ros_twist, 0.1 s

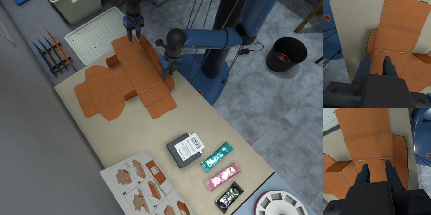R 427 -141 868, 20 0 -98, -98 2 -20, 36. L 388 149 871, 20 -1 -98, 98 -1 20, 30. Base. Camera 595 532 1617, -12 -31 -94, -87 50 -5

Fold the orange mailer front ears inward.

right_twist: {linear: {x: -0.230, y: -0.124, z: -0.029}, angular: {x: 0.01, y: -0.25, z: 0.04}}
right_gripper: {position: 0.030}
left_twist: {linear: {x: -0.057, y: 0.154, z: -0.017}, angular: {x: -0.02, y: -0.25, z: -0.08}}
left_gripper: {position: 0.030}
cmd_vel: {linear: {x: 0.000, y: 0.000}, angular: {z: 0.00}}
